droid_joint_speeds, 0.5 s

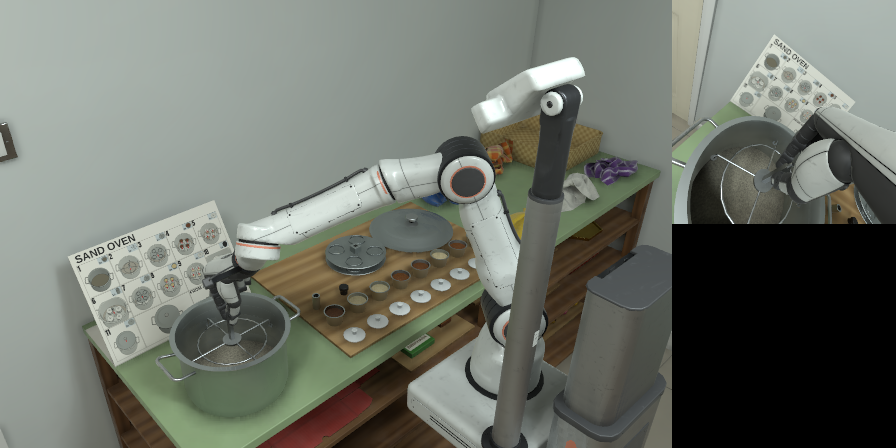R joints -50 15 101 -56 54 61, 528 418 205, 1 -1 -100, 100 -1 1, 0, tips 21 52 177, 23 79 178, 9 64 89, -15 60 80, -31 60 72. Torso joints 470. Base. Camera -504 925 1110, 67 -54 -51, -64 -77 -2

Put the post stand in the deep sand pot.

[0.00, 0.19, 0.15, -0.20, -0.28, 0.45, 1.00, 0.000, 0.000, 0.000, 0.000, 0.000, 0.000, 0.000, 0.000, 0.000, 0.000, 0.000, 0.000, 0.000, 0.000, 0.000, 0.000, 0.000, 0.000, 0.000]
